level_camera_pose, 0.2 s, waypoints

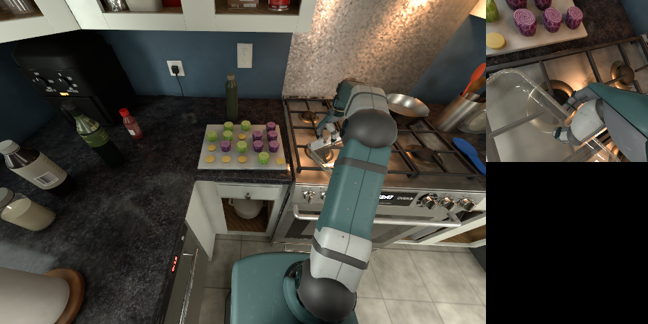R 384 562 585, 25 80 -54, -33 60 73, 34, tips 15 22 124, 24 71 125, 8 72 125. Base. Head 0 50. Camera 1539, 0 77 64, 100 0 0
R596640396525580446467560573034t500500500i500500500m500500500 B500500500 E500500

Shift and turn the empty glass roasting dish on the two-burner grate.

R596640396525580445467560573034i500501500m498500500
